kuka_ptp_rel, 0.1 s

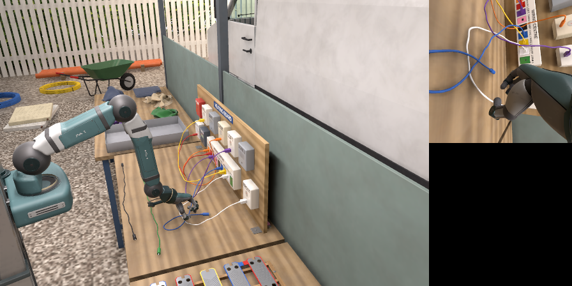R joints 9 63 111 -44 -44, 600 -96 65, 27 -47 -84, 90 43 5, 15, tips 17 26 106, 17 68 108, 7 44 74. Torso joints 768. Base. Camera 16 -1228 964, 49 78 -40, 84 -54 -4

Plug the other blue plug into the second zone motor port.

PTP_REL {A1 -1.14, A2 0.42, A3 -2.55, A4 1.24, A5 -2.58}
GRIP(15.1)
